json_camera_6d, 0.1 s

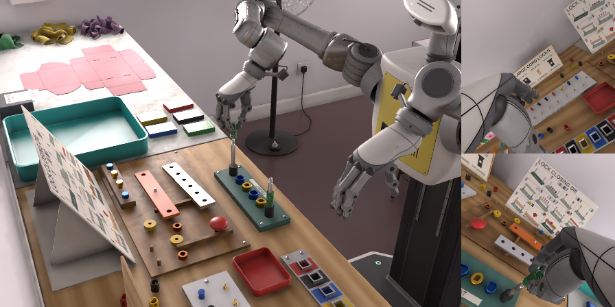R 8 -76 1472, -3 86 51, -90 20 -39, 11, tips 16 35 134, 26 60 135, 7 64 135, -11 46 60. L 247 79 984, 0 85 53, 90 -23 37, 104, tips 9 10 133, 25 -112 135, 7 -113 135, -11 -113 131. Base. Camera 882, 0 -85 -53
{"right": {"position": [0.008, -0.076, 1.472], "rotation": [0.438, 0.469, -0.767, -0.899, 0.202, -0.390], "gripper": 0.011, "thumb": [0.016, 0.035, 0.134], "index": [0.026, 0.060, 0.135], "middle": [0.007, 0.064, 0.135], "ring": [-0.011, 0.046, 0.060]}, "left": {"position": [0.247, 0.079, 0.984], "rotation": [-0.437, -0.475, 0.764, 0.900, -0.231, 0.370], "gripper": 0.104, "thumb": [0.009, 0.010, 0.133], "index": [0.025, -0.112, 0.135], "middle": [0.007, -0.113, 0.135], "ring": [-0.011, -0.113, 0.131]}, "base": [0.000, 0.000, 0.000]}

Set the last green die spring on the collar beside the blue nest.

{"right": {"position": [0.008, -0.073, 1.474], "rotation": [0.438, 0.466, -0.768, -0.898, 0.190, -0.397], "gripper": 0.000, "thumb": [0.016, 0.048, 0.130], "index": [0.024, 0.054, 0.133], "middle": [0.007, 0.057, 0.132], "ring": [-0.011, 0.046, 0.060]}, "left": {"position": [0.247, 0.079, 0.984], "rotation": [-0.437, -0.475, 0.764, 0.900, -0.231, 0.371], "gripper": 0.104, "thumb": [0.009, 0.010, 0.133], "index": [0.025, -0.112, 0.135], "middle": [0.007, -0.113, 0.135], "ring": [-0.011, -0.113, 0.131]}, "base": [0.000, 0.000, 0.000]}
